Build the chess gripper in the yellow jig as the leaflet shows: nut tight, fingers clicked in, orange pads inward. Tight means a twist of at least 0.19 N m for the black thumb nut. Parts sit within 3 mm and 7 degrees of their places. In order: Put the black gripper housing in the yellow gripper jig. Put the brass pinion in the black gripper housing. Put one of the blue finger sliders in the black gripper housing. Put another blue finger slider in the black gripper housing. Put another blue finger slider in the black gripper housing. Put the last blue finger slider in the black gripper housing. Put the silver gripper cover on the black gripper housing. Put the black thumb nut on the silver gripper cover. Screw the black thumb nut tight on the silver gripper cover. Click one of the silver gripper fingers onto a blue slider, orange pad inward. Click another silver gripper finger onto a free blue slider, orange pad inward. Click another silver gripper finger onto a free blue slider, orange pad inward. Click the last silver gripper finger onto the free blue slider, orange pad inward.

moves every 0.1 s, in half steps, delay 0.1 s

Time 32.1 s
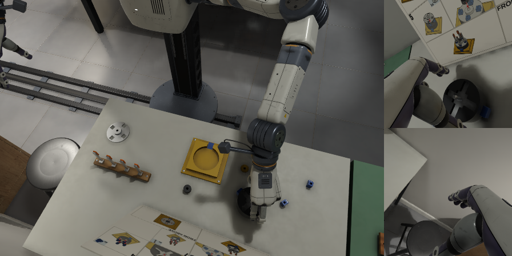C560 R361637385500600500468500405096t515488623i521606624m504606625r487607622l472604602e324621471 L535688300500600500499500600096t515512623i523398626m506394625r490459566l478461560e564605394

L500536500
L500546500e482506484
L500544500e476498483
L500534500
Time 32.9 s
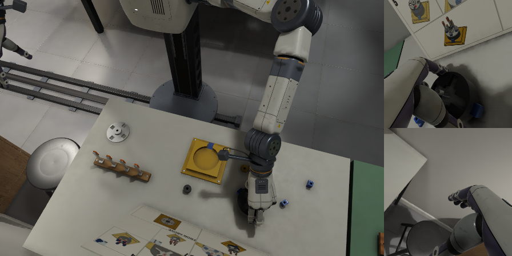C560 R361637385500600500468500405096t515488623i521606624m504606625r487607622l472604602e324621471 L534700300500600500499500600096t515512623i523397625m506394625r490459566l478461560e559607390

hold
Lt500491502i500505501m500505500
Lt500491501
Lt500492501m500505500
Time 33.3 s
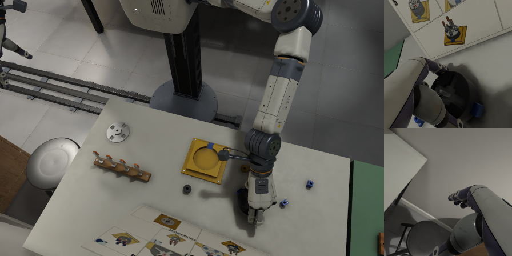C560 R361637385500600500468500405096t515488623i521606624m504606625r487607622l472604602e325621471 L535700300500600500499500600096t515510623i524396625m506395625r490459566l478461560e559607390

Lt501500500i500496499m500505500
Lt500501501m500505500
Lm500505500
Lm500505500
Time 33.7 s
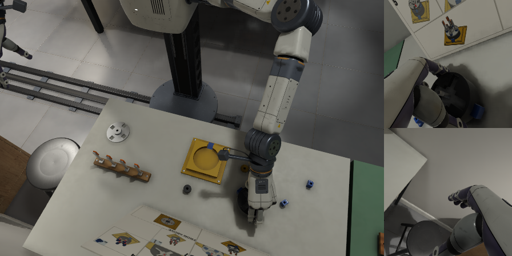C560 R361637385500600500468500405096t515488623i521606624m504606625r487607622l472604602e324621471 L535700300500600500499500600092t515507624i524399626m506401625r490459566l478461560e559607390

Lm500505500
Lm500505500
Lt500493502i500503501m500502500
Lt501484503i499507502m500506500r500500497l501500497
Lt501476503i499510502m500509499
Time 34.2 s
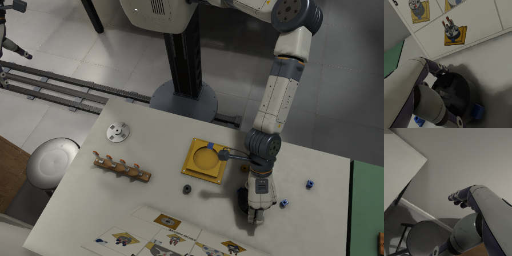C560 R361637385500600500468500405096t515488623i521606624m504606625r487607622l472604602e324621471 L535700300500600500499500600091t515508624i524397625m506406625r490459566l478461559e559607390

Lt501478503i499508502m500511500r500500497
Lt500481502m500513499r500500497l501500498
Ll501499498
Lt498484502i500508502r500500497l500500498
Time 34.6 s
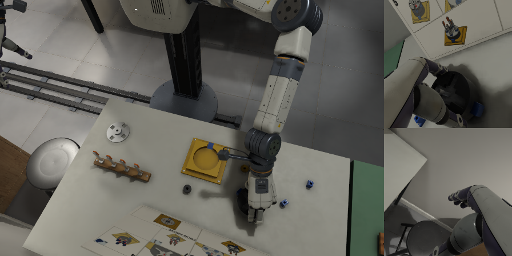C560 R361637385500600500468500405096t515488623i521606624m504606625r487607622l472604602e324621471 L534699300500600500499500600085t516502626i523400626m506405625r490460562l479461556e559607390

Lr500499497l500500498
L500500500
L500494500r500499497l500499498
L500486500
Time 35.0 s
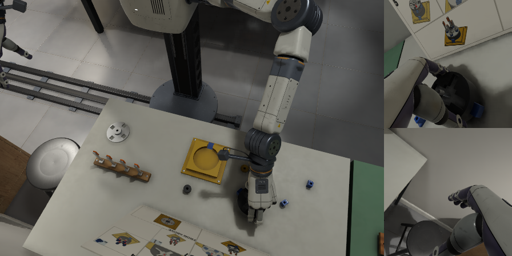C560 R361637385500600500468500405096t515488623i521606624m504606625r487607622l472604602e324621471 L534699300500600500499500600086t515504625i524400626m506405625r490459559l479460554e559607390

L500478500
R500498502 L500478500t500482502i499506501r500499499l500499499
L498484502
L500490502
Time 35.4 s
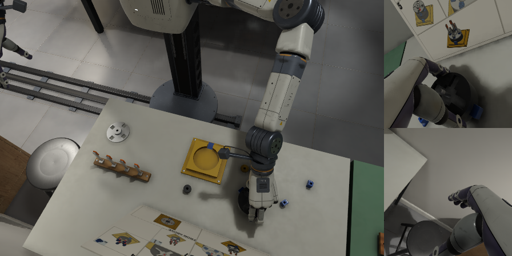C560 R362637385500600500468500405096t515488623i521606624m504606625r487607622l472604602e324621471 L535696300500600500499500600085t514504625i524402627m505405625r490458557l478459552e560606391

L500494500
hold
L496492504500504500500
L488476515500510502500
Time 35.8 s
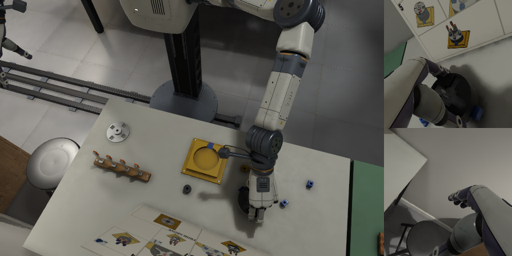C560 R362637385500600500468500405096t515488623i521606624m504606625r487607622l472604602e325621471 L535696300500600500499500600085t514504625i524402627m505406625r490458556l478459552e561606391

L475462529500520502500
L458458550500534504500
L447464563499544506500
L442472568501548506500
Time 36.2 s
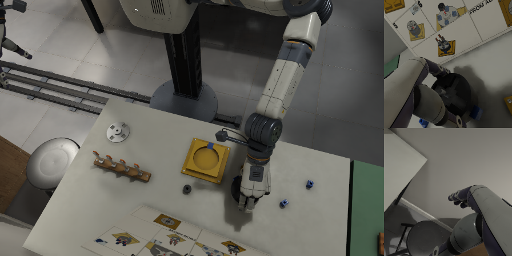C560 R362637385500600500468500405096t515488623i521606624m504606625r487607622l472604602e325621471 L529690306499600500514500599085t514504625i524402627m505406625r490458556l478459552e566604396

L440480568501550506500
L438486570501552506500
L438490570501552506500
L438496570503550506500
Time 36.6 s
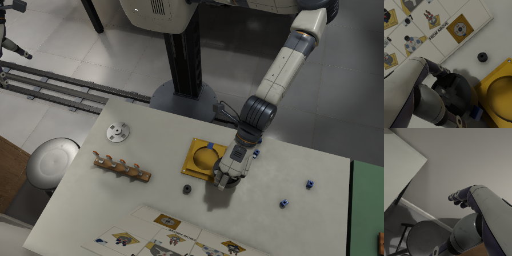C560 R362637385500600500468500405096t515488623i521606624m504606625r487607622l472604602e324621471 L515685322494600502553502585085t514504625i524402627m505406625r490458556l478459552e575608403

L443504566504548504500e502508500
L447514561504544504500i499503501m501511500r499499499l500500499e495502493
L454522549504536504500e489502487
L475530529504522502500e486498484
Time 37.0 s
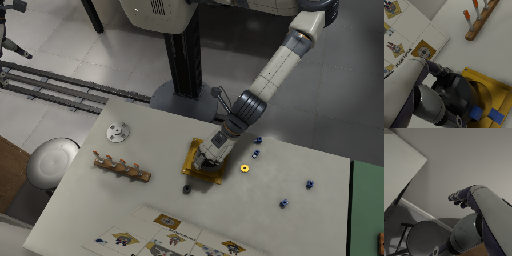C560 R361637385500600500468500405096t515488623i521606624m504606625r487607622l472604602e325621471 L503687336493600506578502562085t514504625i524402627m506406626r490457556l478459551e576610404

L491526511e487498487
L498512502e494496495
L500502502e496496498
hold
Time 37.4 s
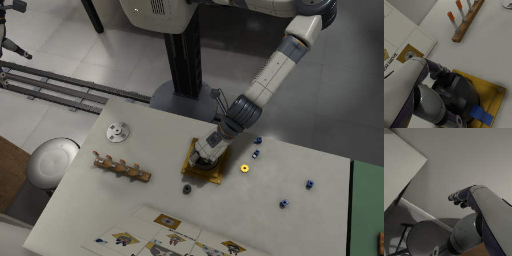C560 R362637385500600500468500405096t515488623i521606624m504606625r487607622l472604602e324621471 L500692338492599508582502557085t514503625i524402627m506405626r489457556l478459551e574609402

hold
L502500500496500500500
L502504502492500499500
L502506504
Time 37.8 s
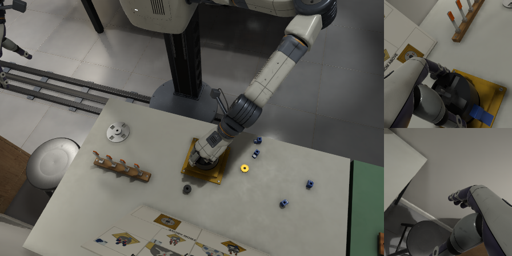C560 R361637385500600500468500405096t515488623i521606624m504606625r487607622l472604602e325621471 L501693338493600506582503557085t514503625i524402627m506405626r489457556l478459551e574609402

L500504504496500500500
L502504502
hold
L500500500
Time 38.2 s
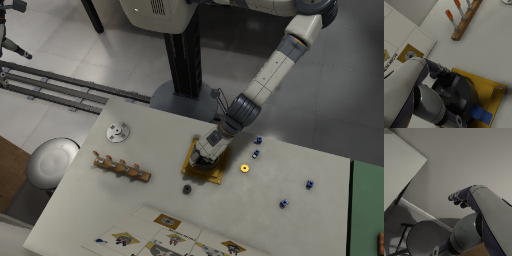C560 R361637385500600500468500405096t515488623i521606624m504606625r487607622l472604602e325621471 L501694339493600503582504557085t514503625i524402627m506405626r489457556l478459551e575609402

L500500500
L500502500
L500502500
hold
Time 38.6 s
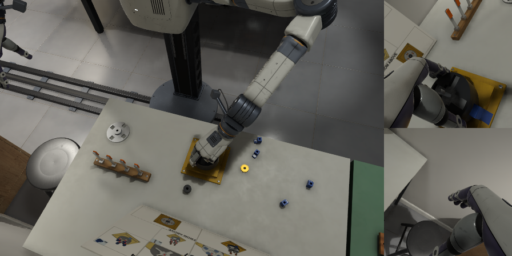C560 R361637385500600500468500405096t515488623i521606624m504606625r487607622l472604602e325621471 L501695339493600503582504557085t514503625i524402627m506405626r489457556l478459551e574610402

hold
hold
L500502500
L500506500
L500506502
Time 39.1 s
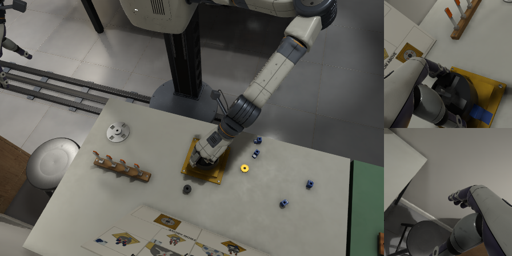C560 R361637385500600500468500405096t515488623i521606624m504606625r487607622l472604602e325621471 L501696339493600503582504557085t514503625i524402627m506405626r489457556l478459551e574610402

L500504502t501484502i498505501m501513499
L500502500
L500500500
hold
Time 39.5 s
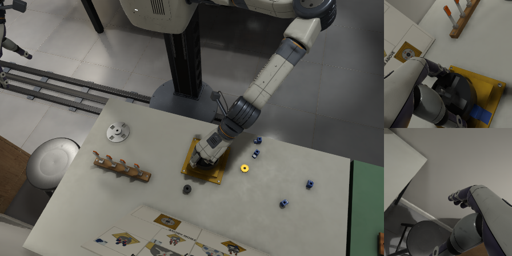C560 R361637385500600500468500405096t515488623i521606624m504606625r487607622l472604602e325621471 L501697339493600503582504557085t515503625i523402627m506406626r489457556l478459551e574610402

hold
L500500500t500487502i499503501m501509499
L500502500t500496501i500501500m500503500
L500500500t500501500i500499500m500499500
L500496500t500502499i500498499m500497500
L500480500t500502499m500496500
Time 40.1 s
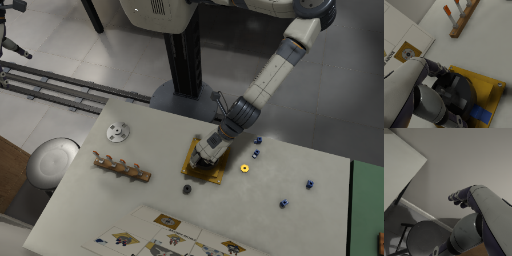C560 R362636385500600500468500405096t515488623i521606624m504606625r487607622l472604602e325621471 L501697339493600503582504557087t515505625i523402627m506405626r489457556l478459551e574611401

L500462502i500499500
L500448502t500502500
L500444500t500502500i500498500m500494500r500502504l501501504
L500462500t500503499i500497499r500501504l500501503
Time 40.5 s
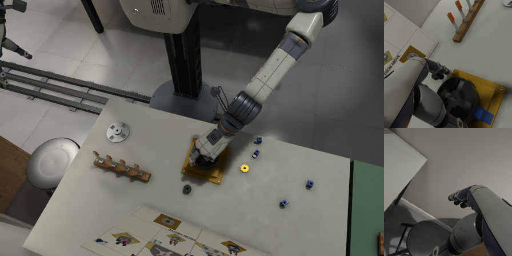C560 R361637385500600500468500405096t515488623i521606624m504606625r487607622l472604602e324621471 L501690339493600503582504557093t515508624i523399626m506401626r489457556l478459551e575608404

Lm500495499r500502507l501502506
Li500496499r500500504l500501503
Lr500500504
Lt500501500r500500502l501500502
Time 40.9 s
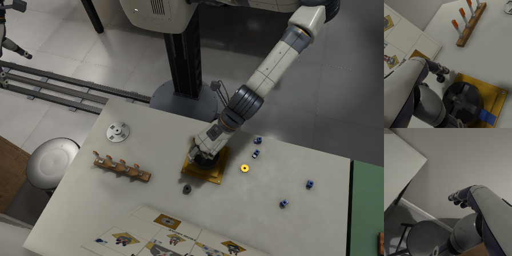C560 R361637385500600500468500405096t515488623i521606624m504606625r487607622l472604602e324621471 L501685339493600503582504557096t515510623i523398626m506395626r490459561l478461556e576607405

Li499499500m500507500l501500502
Li496499500m499533494r500501501
Lt500501500i494499499m499555473l500500502
Li494499499m500550455r500501501
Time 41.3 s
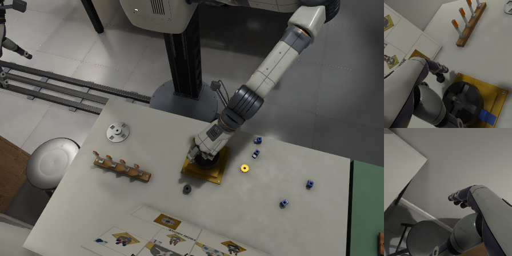C560 R361637385500600500468500405096t515488623i521606624m504606625r487607622l472604602e325621471 L501685339493600503582504557096t515511623i522395625m506407625r490459564l478461558e576607405

Li498499500m499527461r500500501
Li498499500m500506478
Li498500500m501501491
hold
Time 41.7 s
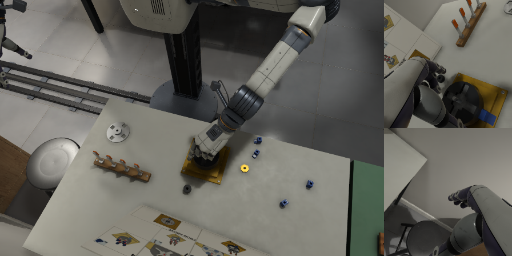C560 R361637385500600500468500405096t515488623i521606624m504606625r487607622l472604602e325621471 L501685339493600503582504557072t515512623i517394624m505456581r490460565l478461560e576607405

L502500498500498500500t500490501i499505501m501501497
L515496496500488500500t500484501i500512502
L531496491498474498500t500485499i500513501
L552510486498456496500t500489494i500513495e496456516
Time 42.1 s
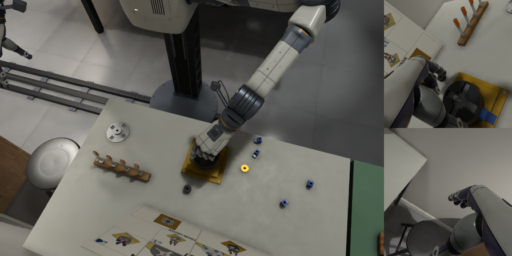C560 R361637385500600500468500405096t515488623i521606624m504606625r487607622l472604602e325621471 L502685338493600503580504560060t515503624i515400625m506456574r490460566l478461560e577606406

L568524481499444494500t500488486i499512489e473426505
L560528482498452496500t501490485i501512483e451418491
L546524485498462496500t501492491i501508491e440426481
L537524490502470496500t499497498i500503499m500500499l501500499e456456483
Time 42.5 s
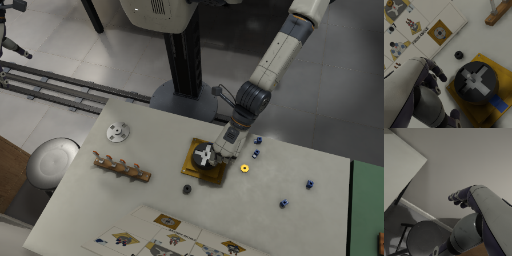C560 R362636385500600500468500405096t515488623i521606624m504606625r487607622l472604602e324621471 L514689335495600500555503583034t516486612i515419614m506457574r490460566l478461560e572594407

L533522492502472498500t500499497i500501497m499500500l501500500e504508498
L537524490500470498500t500499500i500502498m500500499l501500499
L550538483500460496500t500495500i501506497m500500497r500500497l500500498
L565554479500448496500t500499499i500498500m500500501r500500501l500501500
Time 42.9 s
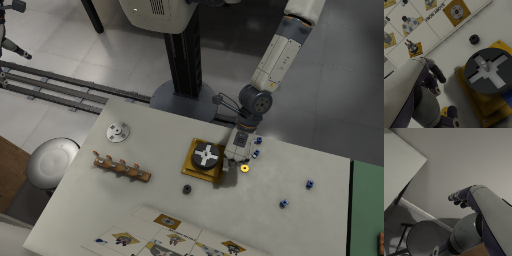C560 R361637385500600500468500405096t515488623i521606624m504606625r487607622l472604602e324621471 L522694333497600500535501594028t516483608i516423609m506457574r490460566l479461559e571594406

L556558482500456496500i500499499r500500501l500500501
L535548490500472498500m500500502
L515530496498486498500
hold
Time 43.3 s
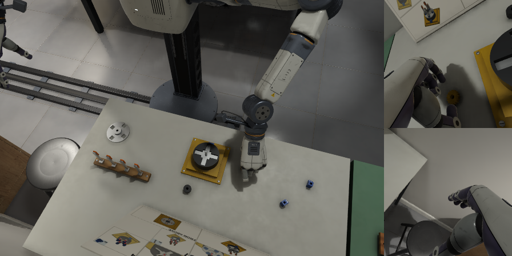C560 R362637385500600500468500405096t515488623i521606624m504606625r487607622l472604602e325621471 L533705330499600501506499600027t516482607i516424608m506457574r490460566l479461560e577608406

L500500500500500500500
hold
hold
L498506500t500497500i500504500
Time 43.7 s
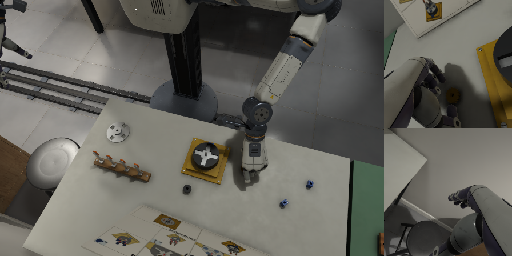C560 R362637385500600500468500405096t515488623i521606624m504606625r487607622l472604602e325621471 L534706329500600500504500600027t516482607i516424608m506457574r490460566l479461560e577609406

L498510502t501495500i501505500
L500514502i501505500
L500514500i501505500
L500512500i500505500
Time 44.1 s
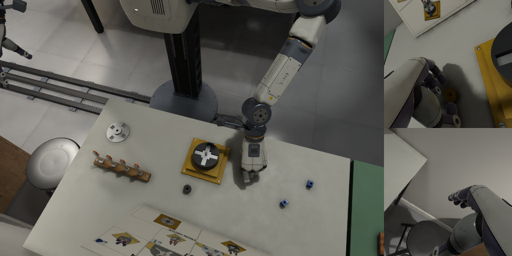C560 R361637385500600500468500405096t515488623i521606624m504606625r487607622l472604602e325621471 L534708330500600500504500600021t517478607i517428608m506457574r490460566l479461560e577610405

L498508500t500499500i500505500
L500506500t500497500i500505500
Lt501496500i501505500
Lt501496500i501505500
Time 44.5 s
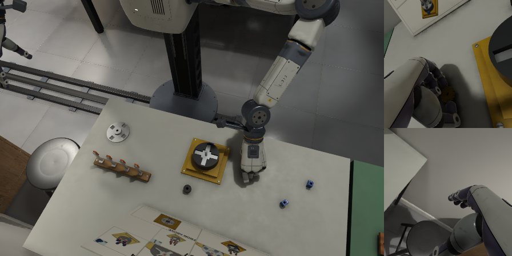C560 R361637385500600500468500405096t515488623i521606624m504606625r487607622l472604602e325621471 L534710329500600500504500600017t517476607i517433608m506457574r490460566l479461560e577611404

Lt500500499i500501499
Lt499498498i500503498m500500498r500500499l500500499
L500500500t499497498m500500497r500500497l501500497
L500494500t500496499i501504499m500500497
